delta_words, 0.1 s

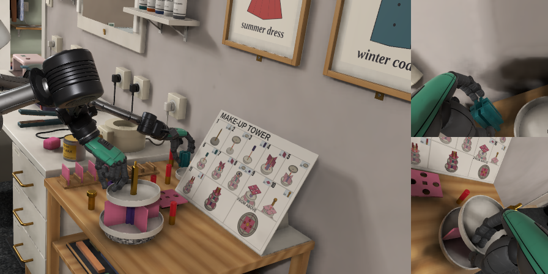R -188 571 1210, 1 100 0, 99 -1 -13, 13, tips 16 32 125, 23 61 124, 7 59 125, -10 40 62, -22 40 56. L -4 648 1691, 32 92 23, -58 38 -72, 52, tips 15 -13 125, 24 -80 125, 7 -80 126, -10 -40 66, -21 -39 60. Base. Camera 1432, 4 32 95, 99 -11 0

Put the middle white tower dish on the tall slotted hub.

R right 1 up 12 near 1 tipaway 0 open 4t500500500i502508502m500502500r500500502l500499504 L right 1 down 1 tipaway 0 close 9t500495500i500505500m500506500r500500500l500500500 B500500500
